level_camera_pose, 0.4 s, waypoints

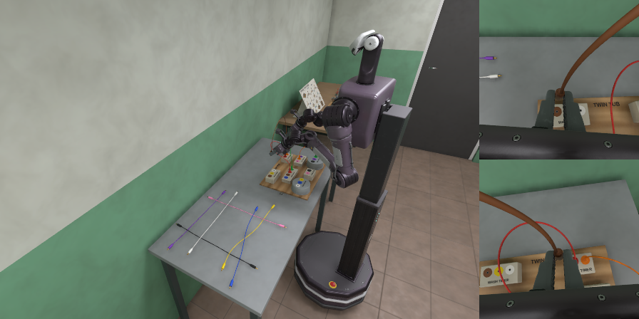R 281 840 1533, -51 79 35, 55 -1 83, 11. L 161 858 1342, -55 72 42, 61 0 79, 11. Base. Camera 1095, -2 56 83, 100 4 0
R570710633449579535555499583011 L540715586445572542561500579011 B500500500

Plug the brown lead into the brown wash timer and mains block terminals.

R569709627452582530552500585006 L540732588447578533554500584007
